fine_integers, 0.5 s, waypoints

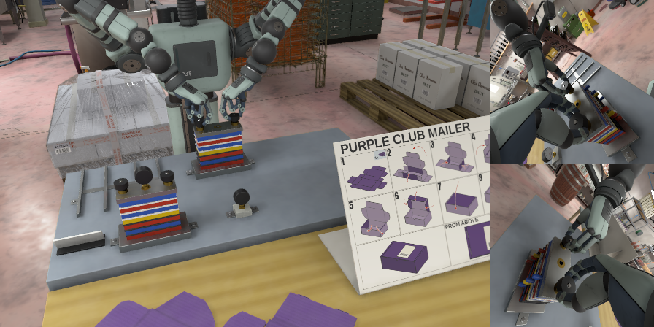R 419 -52 170, 0 0 -100, 51 86 -1, 24, tips 13 21 104, 20 57 105, 5 58 105, -9 35 49. L 420 54 171, 0 0 -100, -15 99 0, 25, tips 14 -21 104, 20 -58 105, 5 -58 105, -8 -34 49. Base. Camera 1526 -210 648, -84 22 -49, 28 96 -4
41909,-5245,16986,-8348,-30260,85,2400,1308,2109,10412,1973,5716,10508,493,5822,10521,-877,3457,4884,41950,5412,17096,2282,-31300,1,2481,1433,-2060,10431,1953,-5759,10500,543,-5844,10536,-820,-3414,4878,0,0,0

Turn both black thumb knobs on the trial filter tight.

42097,-5198,16928,-20614,-23653,133,913,1351,3474,10050,1944,4996,10347,450,5002,10206,-876,3540,4739,42077,5492,17007,-15026,-27562,-72,961,1303,-3426,10108,1863,-5161,10368,537,-5063,10286,-823,-3605,4681,-1,-12,0
